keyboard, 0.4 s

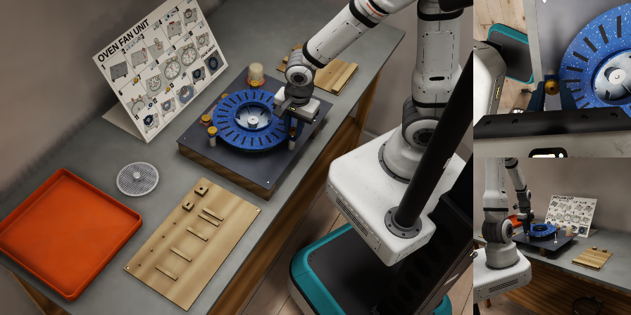R 155 1030 898, 0 100 0, -86 0 51, 23. Base. Camera 1170, 0 79 61, 100 0 0

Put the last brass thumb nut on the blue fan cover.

> f8 x10
